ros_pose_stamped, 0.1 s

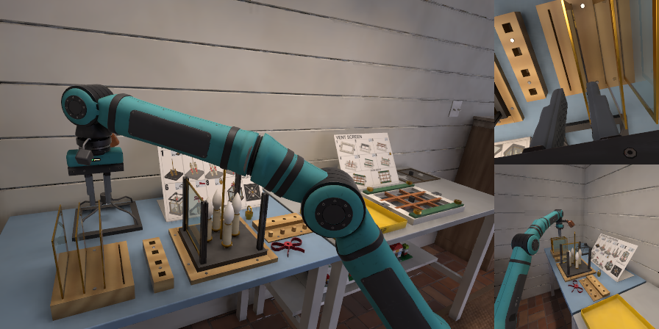R 764 553 235, 0 -1 -100, 26 97 -1, 22. Base. Camera 78 728 555, 69 -65 -31, -67 -74 7
pose: {position: {x: 0.7645, y: 0.5525, z: 0.2346}, orientation: {x: 0.131, y: 0.991, z: -0.005, w: 0.003}}
gripper: {position: 0.0219}
base: {forward: 0.0000, left: 0.0000, turn_left: 0.000}

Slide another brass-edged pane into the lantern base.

pose: {position: {x: 0.7655, y: 0.5561, z: 0.2192}, orientation: {x: 0.132, y: 0.991, z: 0.001, w: 0.000}}
base: {forward: 0.0000, left: 0.0001, turn_left: 0.000}
